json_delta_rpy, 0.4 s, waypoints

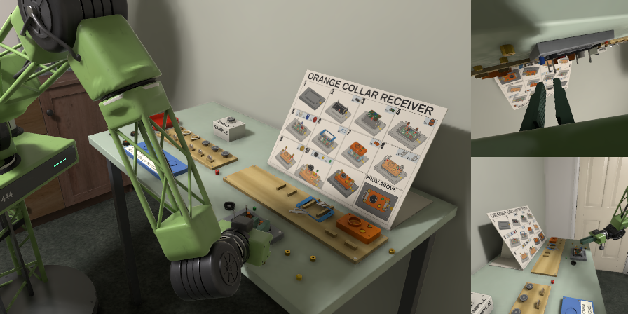R 880 -36 881, 12 96 -24, -99 13 0, 16. Camera 1069 -729 1410, -30 84 -46, 94 33 -1

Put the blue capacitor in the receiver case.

{"arm": {"position": {"x": -0.5, "y": 1.6, "z": 15.7}, "rotation": {"roll": -15.8, "pitch": -4.4, "yaw": 3.5}, "grip": 0.18}}
